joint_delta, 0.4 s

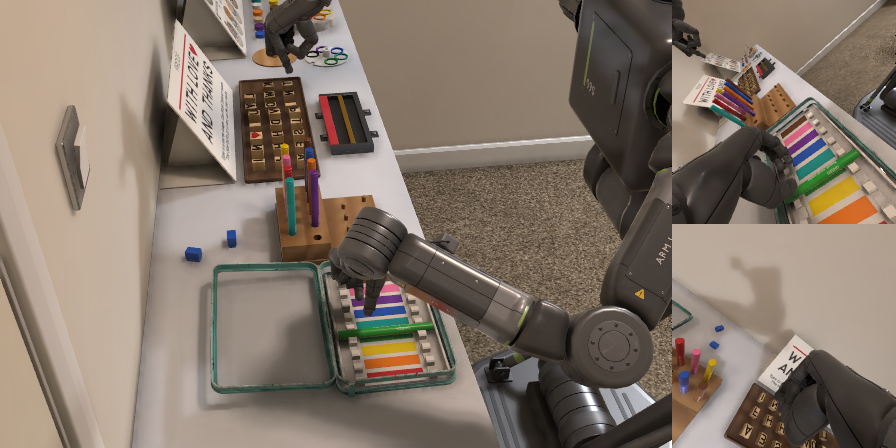R joints 122 50 -118 98 -100 56 -130, 564 -252 252, 0 0 -100, 100 5 0, 0, tips 21 44 80, 18 47 124, 6 44 75, -10 40 67, -22 39 60. L joints 44 38 -34 92 82 -86 -56, 467 185 69, 2 0 -100, -3 100 0, 19, tips 15 -30 124, 24 -64 126, 6 -64 125, -10 -40 64, -22 -40 58. Torso joints 278. Base. Camera 573 1014 851, -6 -79 -61, -100 8 -1

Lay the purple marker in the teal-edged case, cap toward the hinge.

R500500500499500500500500t500501500i500501500m500500500r500500501l500500501 L448486473720272649580501t500500500i500499500m500499500r500500501l501500501 B500500500
